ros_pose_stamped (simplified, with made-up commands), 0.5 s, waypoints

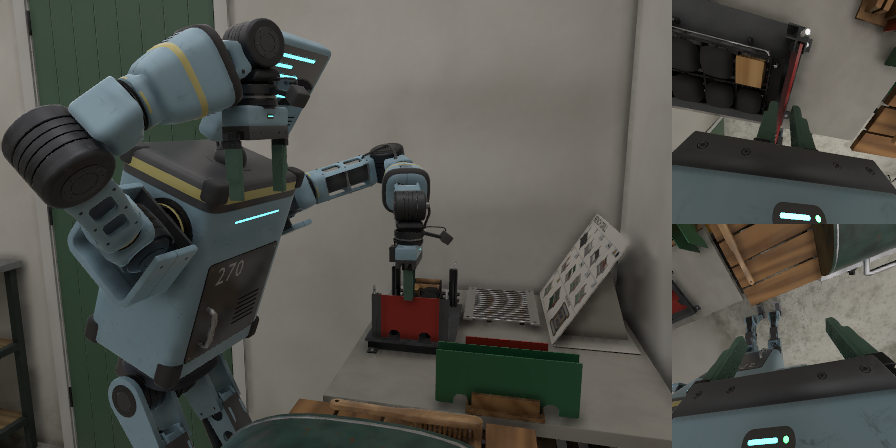R 325 -266 442, 0 0 -100, 0 -100 0, 110. L 419 215 143, 1 0 -100, 14 -99 0, 18. Base. Camera 772 -968 532, -41 90 -18, 91 41 -2
right_pose: {position: {x: 0.3252, y: -0.2663, z: 0.4416}, orientation: {x: -1.000, y: 0.000, z: -0.002, w: 0.000}}
right_gripper: {position: 0.1100}
left_pose: {position: {x: 0.4193, y: 0.2149, z: 0.1434}, orientation: {x: -0.998, y: -0.069, z: -0.003, w: 0.000}}
left_gripper: {position: 0.0179}
base: {forward: 0.0000, left: 0.0000, turn_left: 0.000}

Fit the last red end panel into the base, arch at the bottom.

right_pose: {position: {x: 0.3252, y: -0.2664, z: 0.4412}, orientation: {x: -1.000, y: 0.000, z: -0.001, w: 0.000}}
left_pose: {position: {x: 0.4938, y: 0.1737, z: 0.1764}, orientation: {x: -0.997, y: -0.071, z: -0.002, w: 0.000}}
left_gripper: {position: 0.0219}
